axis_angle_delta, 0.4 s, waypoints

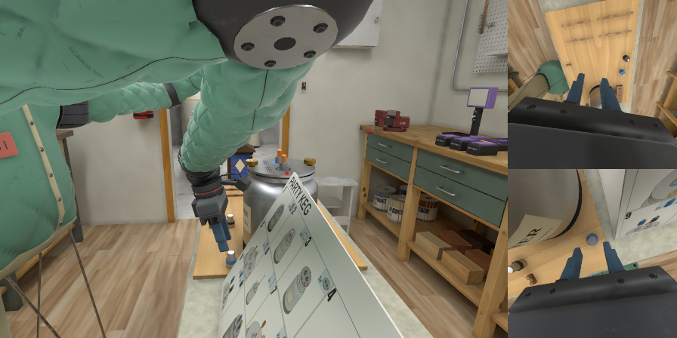R 519 103 841, 25 -1 -97, -1 -100 0, 40. L 592 526 1144, -1 0 -100, 97 -26 0, 30. Base. Camera 598 -499 1189, -2 96 -27, 100 2 1

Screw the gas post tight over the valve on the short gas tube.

right position: 1.3 0.0 -4.6; rotation: 0.26 -0.06 -0.96 0.1
left position: 0.0 0.0 0.0
base: 0.0 0.0 0.0
